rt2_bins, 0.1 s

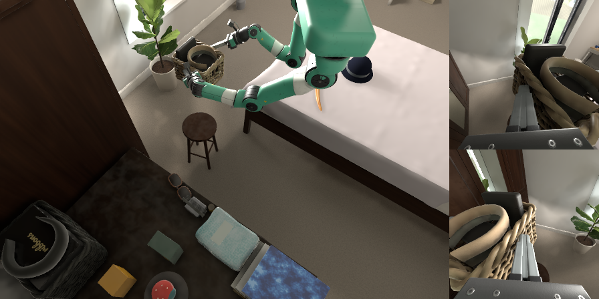R 398 -294 1212, 90 -1 -44, -13 -96 -24, 0. L 517 -122 1214, 36 -82 -44, -83 -50 25, 0. Base. Camera 319 891 2243, 0 -49 -87, -100 -1 1

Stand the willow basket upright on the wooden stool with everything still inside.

0 128 128 128 128 128 128 255 128 128 128 128 128 128 255 133 125 128
